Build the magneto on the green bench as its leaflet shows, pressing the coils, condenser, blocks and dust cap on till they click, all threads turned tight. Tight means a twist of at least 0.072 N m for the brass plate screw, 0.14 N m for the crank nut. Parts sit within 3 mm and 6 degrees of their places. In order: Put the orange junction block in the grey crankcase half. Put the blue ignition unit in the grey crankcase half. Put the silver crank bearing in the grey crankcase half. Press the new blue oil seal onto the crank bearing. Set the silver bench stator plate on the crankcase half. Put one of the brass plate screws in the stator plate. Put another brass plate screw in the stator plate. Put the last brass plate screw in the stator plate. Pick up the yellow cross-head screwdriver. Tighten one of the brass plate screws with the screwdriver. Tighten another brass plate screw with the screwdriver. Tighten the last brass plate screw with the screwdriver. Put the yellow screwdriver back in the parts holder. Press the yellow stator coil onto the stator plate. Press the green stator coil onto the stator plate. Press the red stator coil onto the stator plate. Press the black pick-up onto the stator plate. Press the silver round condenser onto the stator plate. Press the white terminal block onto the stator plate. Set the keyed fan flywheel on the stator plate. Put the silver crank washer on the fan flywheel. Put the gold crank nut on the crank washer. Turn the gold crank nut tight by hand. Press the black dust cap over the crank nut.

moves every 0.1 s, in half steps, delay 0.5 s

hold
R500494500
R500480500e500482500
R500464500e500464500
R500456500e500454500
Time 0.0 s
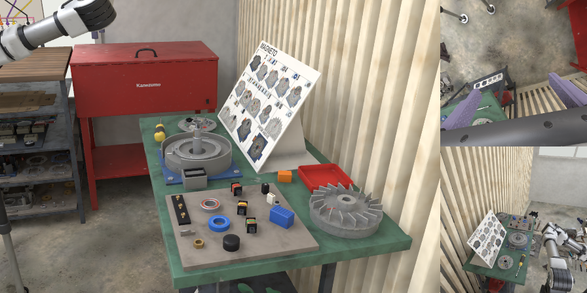C525 R394570619500600499494501600110e417537536

R500460500e500458500
R500472500e501468499
R500488500
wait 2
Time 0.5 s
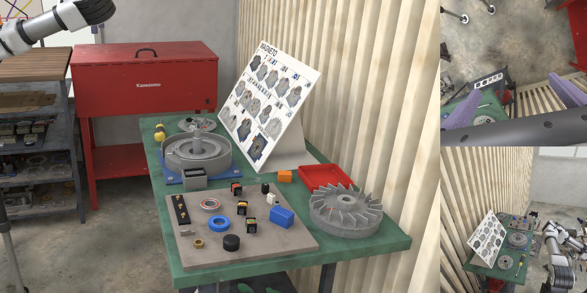C525 R394563619500600499494501600110e417531536

hold
hold
B501499500
B506494499
B514486498
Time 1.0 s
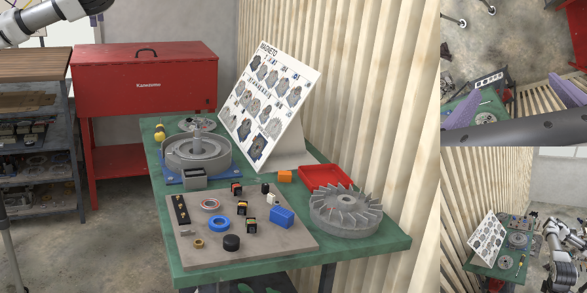C525 R395560619500600499494501600110e417527535

B523477497
B531470495
B536465494
B539462494
B539461495
B537463495
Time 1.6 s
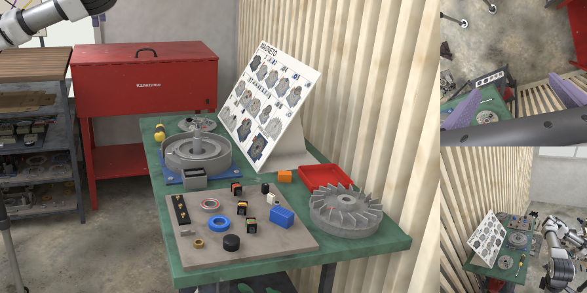C525 R400559614500600499495501600110e422527530

B533468495
B527474496
B519482497
B509490499
hold
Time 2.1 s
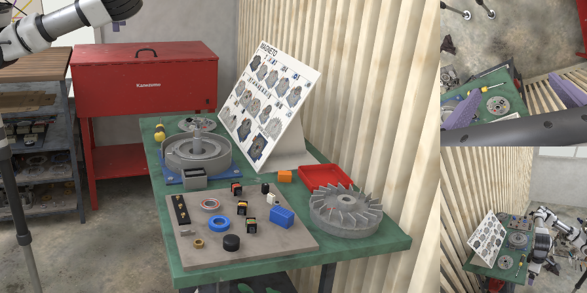C525 R423559592500600499497501600110e443527509

B500500500
B501500499
B503498499
B504496500
B504496500
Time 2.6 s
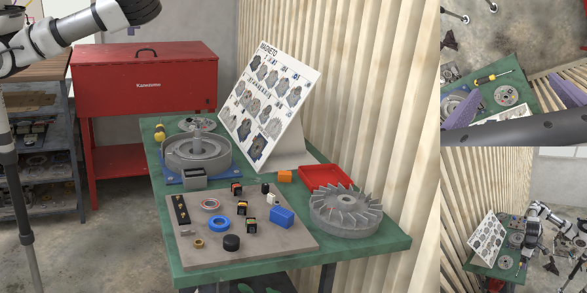C525 R432559583500600499498501600110e452527499

B504495499
B505495499
B506494499
B507494499
B507494499
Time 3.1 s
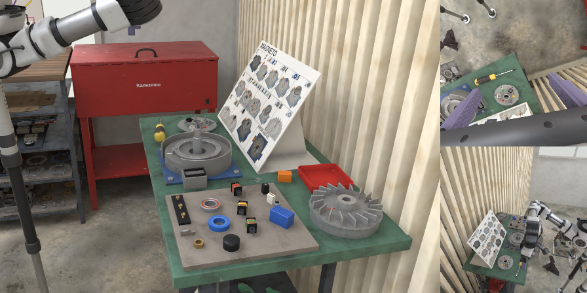C525 R433559582500600499498501600110e453527498

B507493499
B507493499
B507492499
B508492499
B508492499
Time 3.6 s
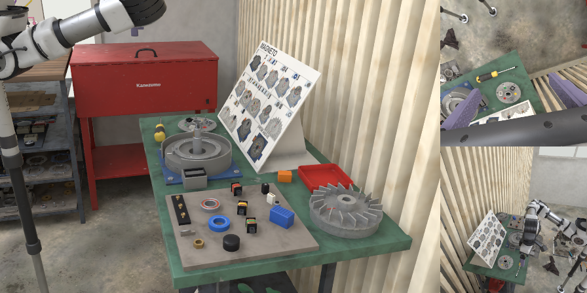C525 R437559579500600499498501600110e456527495

B508493499
B508493499
B508492499
B508492499
B507493499
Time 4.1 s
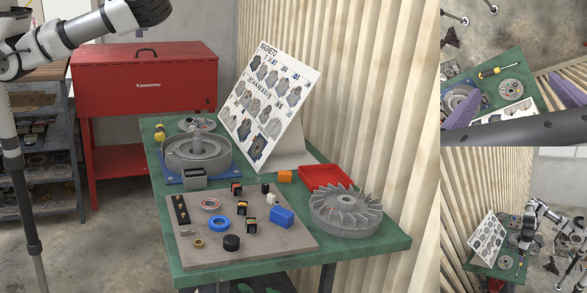C525 R441559574500600499498501600110e460527490

B507493499
B506494499
B506494499
B506495499
B505495499
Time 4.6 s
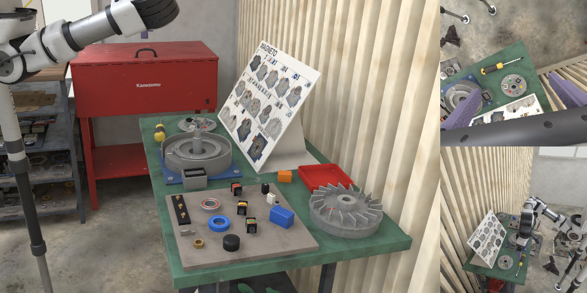C525 R446559570500600499499501600110e464527486

B504496499
B503496499
B503497500
B503498500
hold
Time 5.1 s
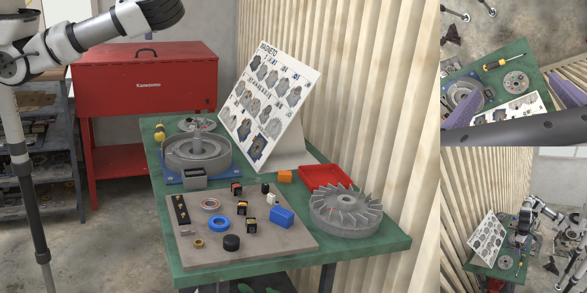C525 R449559567500600499499501600110e467527482

B501499500
hold
hold
hold
B501499500
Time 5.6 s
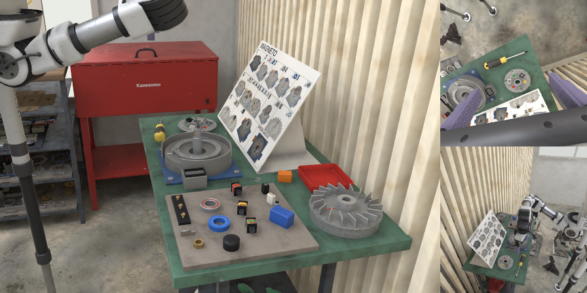C525 R451559565500600499499501600110e469527481

hold
B501498499
B502498499
hold
B502498500
B502498500
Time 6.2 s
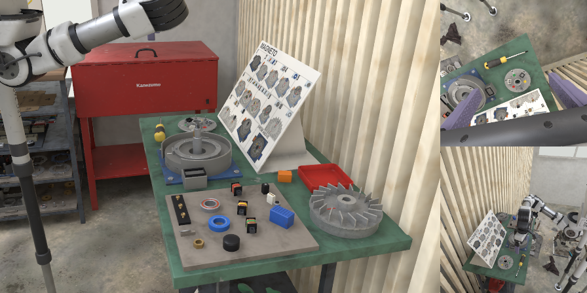C525 R451559565500600499499501600110e469527480

B503497500
B503497500
B503497499
B503497499
B504497499
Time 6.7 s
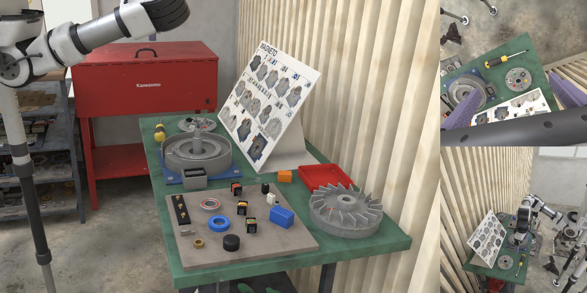C525 R452559564500600499499501600110e470527479

B504497500
B504496500
B503496500
B503496499
B504496499
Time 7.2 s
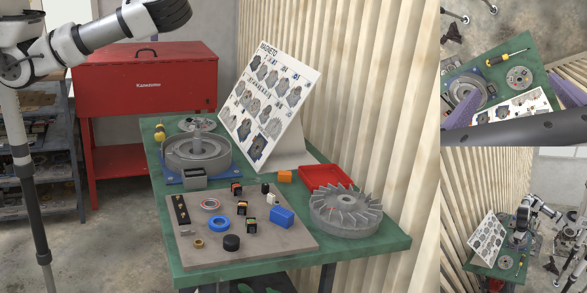C525 R454559562500600499500501600110e472527477

B504496499
B504496500
B504496500
B504496499
B504496499
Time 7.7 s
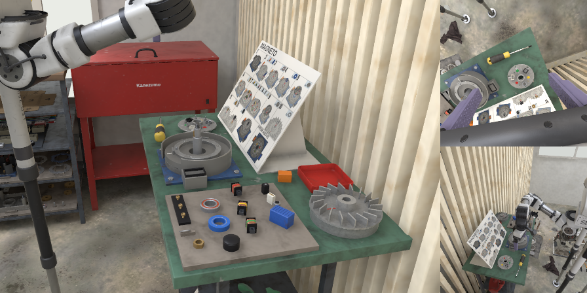C525 R456559560500600499500501600110e474527475

B504496499
B504496500
B504497500
B504497499
B504496499
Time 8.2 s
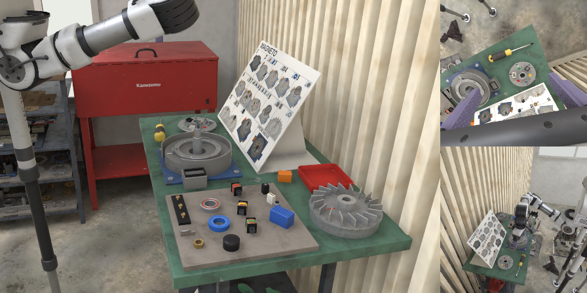C525 R458559557500600499500501600110e476527473

B504496499
B503497500
B503497500
B503497500
B503497499
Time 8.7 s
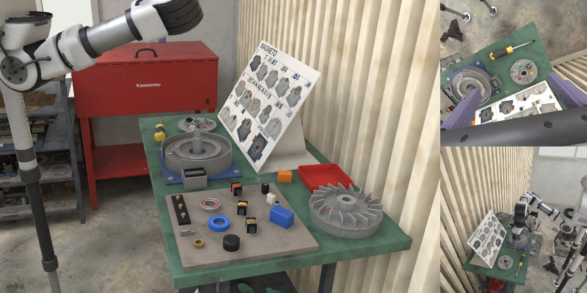C525 R460559555500600499500501600110e478527470

B503497499
B503497500
hold
B502498500
hold
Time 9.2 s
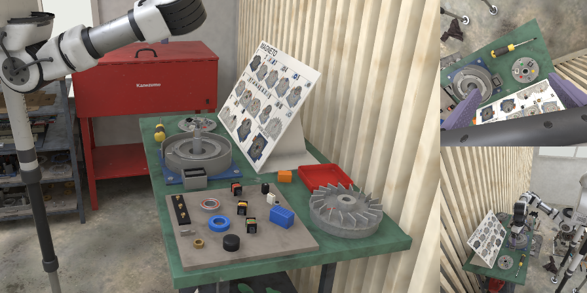C525 R462559553500600499500501600110e480527468

B502498499
hold
hold
B501499500
hold
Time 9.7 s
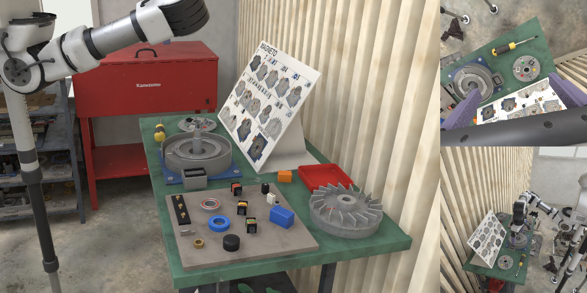C525 R463559552500600499500501600110e481527467

hold
B503498500
B507493499
B509492499
hold
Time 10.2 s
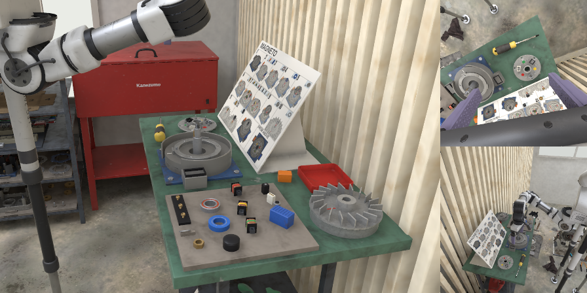C525 R464559551500600499501501600110e481527466

hold
hold
hold
hold
hold
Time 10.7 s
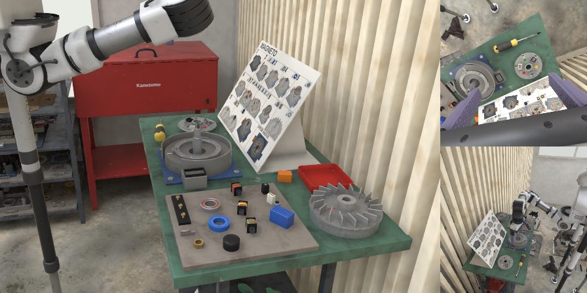C525 R467559548500600499501501600110e484527464

hold
hold
hold
R506504489500516500500
R514508476499534499500
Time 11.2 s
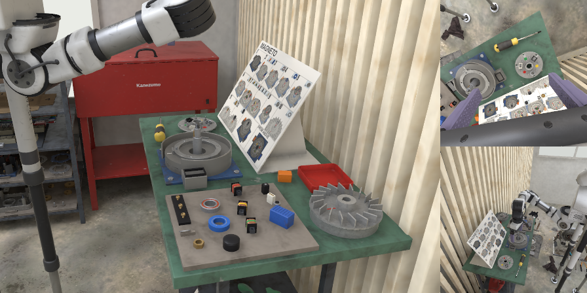C525 R467559548500600499501501600110e484527464

R521512461500554497500
R526514451500568497500
R529516446500576497500
R531516445497580497500
R529516443497580497500
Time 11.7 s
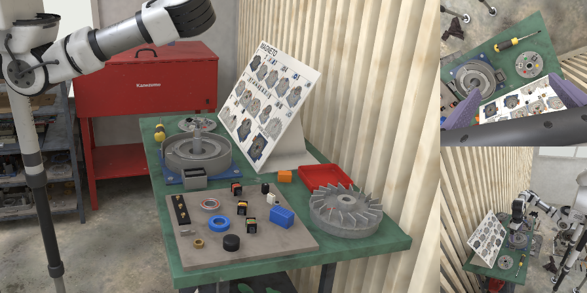C525 R468560547500600499508501600110e483526461

R529516443497580497460
R529516443497580497460e483502453
R531516445497580500460e489514456
R531518445497580500500e482504454
R529518443496580498500
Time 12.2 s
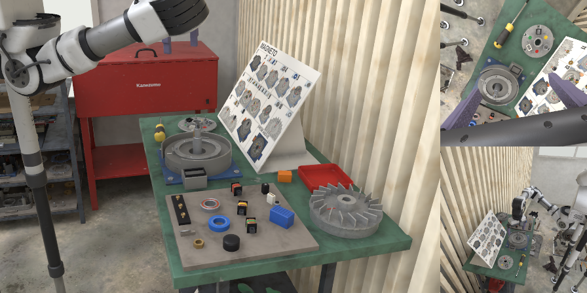C525 R475564534502600497567501575110e478521445

R526516443496580498460e475494458
R528516444497580500462e485516460
R529518446497580503500e485516460
R529518446497580503500
R528516444496580501500
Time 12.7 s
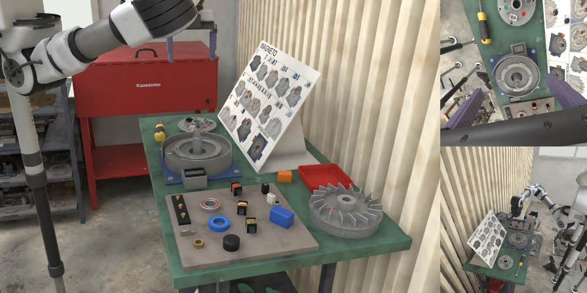C525 R483568519500600493599500511087e473521433

R528516444497580500500e480516461
R529518446499580501500e485526463
R532520449500580503500e479514465
R533520450498580504500
R533518453498580504500
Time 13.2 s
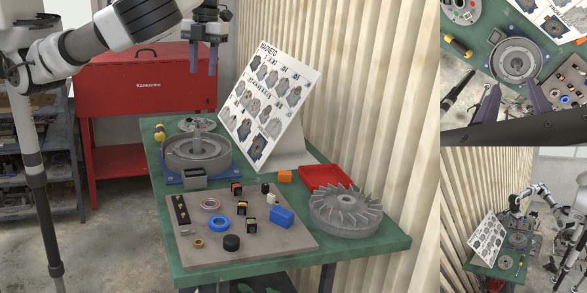C525 R490573505494599492582500442042e467521422

R537520455500580503500e486520473
R541524456500580503500e490532471
R543526461500580503500e490522477
R544526465501580501500
R545524466501580501500
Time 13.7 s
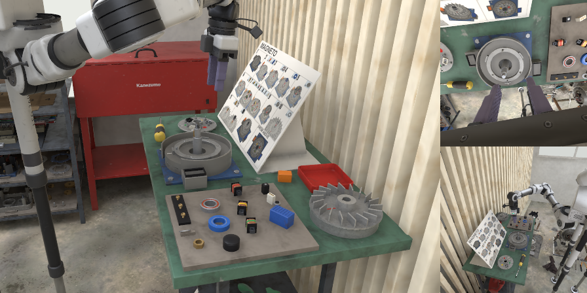C525 R498578492488599497522500402042e461524414

R549528468501580501500
R552528471501580501500
R553530475504580502500
R555530480504580502500
R556532484503580500500
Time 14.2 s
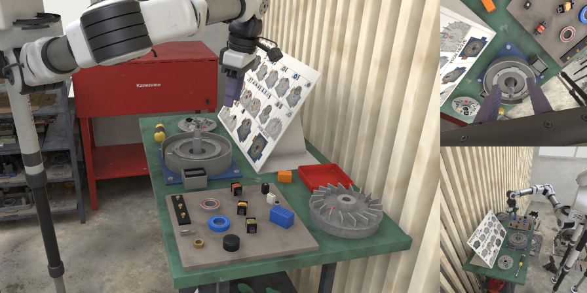C525 R509584481487599507451500413042e458529408

R556534487503578500500
R554540488504574499500
R560560491501552499500
R562582497501524499500
R553598508
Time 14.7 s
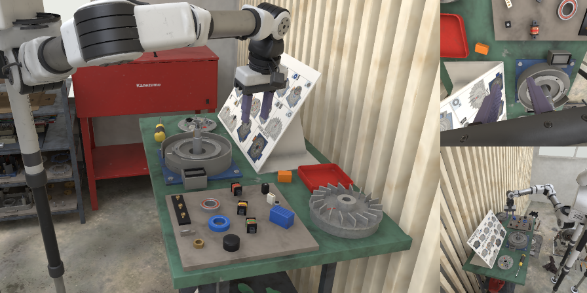C525 R523592475494598517405500467042e458529407

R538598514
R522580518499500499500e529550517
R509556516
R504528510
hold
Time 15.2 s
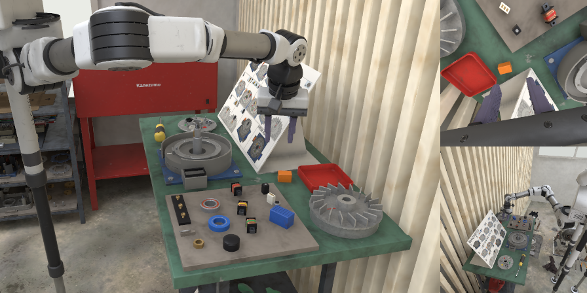C525 R539607473503598520401500512042e465536411

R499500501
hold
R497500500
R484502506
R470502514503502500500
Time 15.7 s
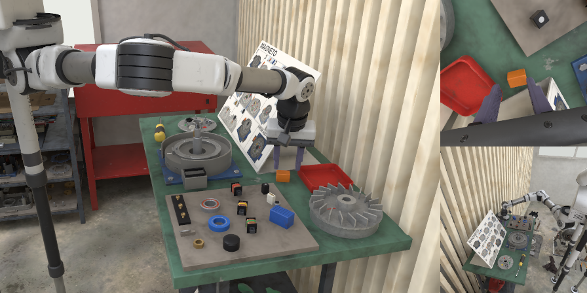C525 R543623477503598519401501513042e469544414

R464504517506504500500
R467502514
R478502509
hold
hold
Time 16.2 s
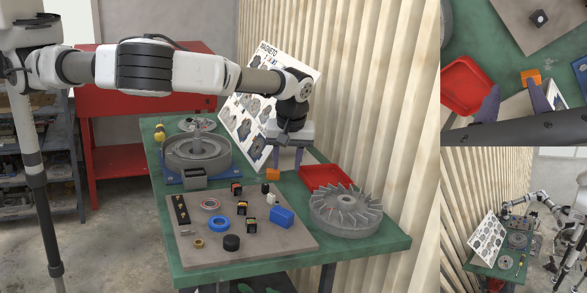C525 R541623478503598520401501512042e468543413

hold
R499508499
R499514499500498500500
R499522499
R501522499
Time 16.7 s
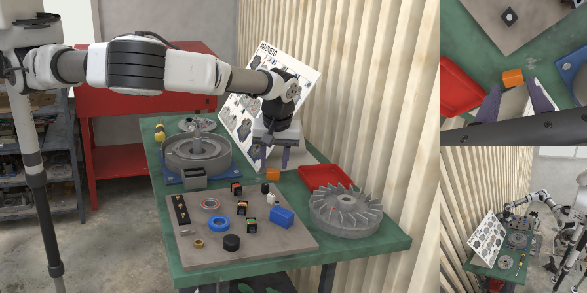C525 R535624480503598522401500514042e466542411

R500520500
R500514500
hold
hold
R500500500500500500460
R500500500500500500460
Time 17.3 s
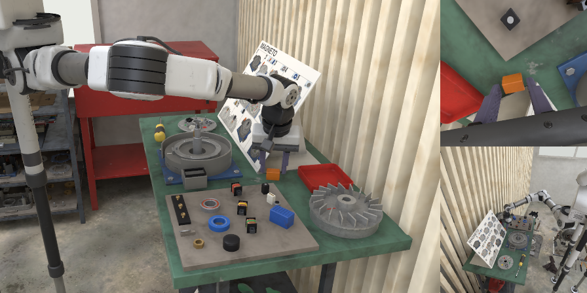C525 R535628479503598522401500513042e467545411

R500500500500500500460
hold
R500500500500500500464
hold
hold
hold
